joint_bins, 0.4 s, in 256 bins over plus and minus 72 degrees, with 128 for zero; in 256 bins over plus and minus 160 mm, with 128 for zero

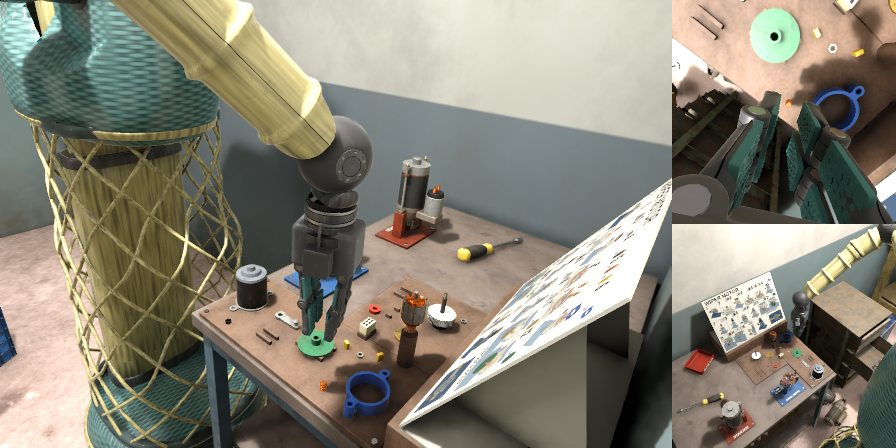R joints 108 26 41 104 100 47 -45, 701 -113 123, -1 0 -100, 92 38 -1, 19. Torso joints 820. Base. Camera 1003 -466 490, -57 69 -43, 75 66 6

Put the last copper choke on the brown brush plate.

118 129 127 116 126 125 100 42 128 128 128 128
